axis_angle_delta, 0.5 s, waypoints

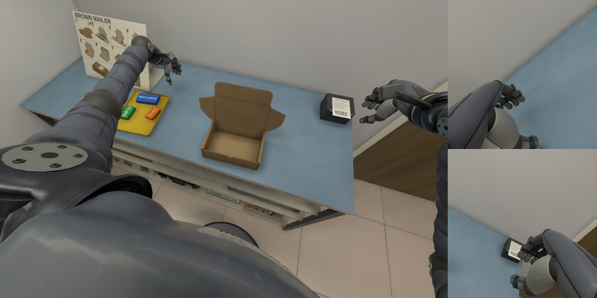R 546 -166 1128, 26 15 -95, 96 3 27, 30, tips 15 24 125, 21 69 125, 4 70 126, -12 70 122, -28 72 109. L 649 557 915, 0 -1 -100, -100 -9 0, 65, tips 15 -7 124, 21 -87 126, 4 -87 125, -12 -87 121, -28 -89 109. Base. Head 26 60. Camera 111 29 1465, 45 22 -87, 44 -90 0

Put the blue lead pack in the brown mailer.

right position: 0.2 -0.8 0.6; rotation: 0.06 -0.26 -0.96 1.8; thumb: 0.0 0.0 0.0; index: 0.0 0.0 0.0; middle: 0.0 -0.1 0.0; ring: 0.0 0.0 0.0; little: 0.0 0.0 0.0
left position: 0.5 0.7 0.2; rotation: 0.71 -0.36 0.61 0.7; gripper: 6.5; thumb: 0.0 -0.1 0.0; index: 0.0 0.0 0.0; middle: 0.0 0.0 0.0; ring: 0.0 0.1 0.0; little: 0.0 0.0 0.0
base: 0.0 0.0 0.0
